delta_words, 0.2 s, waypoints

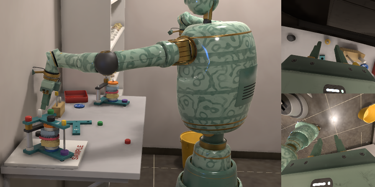R 260 445 2358, 0 100 -1, 16 1 99, 40. L -397 554 1709, -23 97 1, 4 0 100, 44. Base. Camera 1486, 1 28 96, 100 -3 0

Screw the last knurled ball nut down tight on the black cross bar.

R right 0 L left 1 down 4 near 1 tipaway 0 B500500500
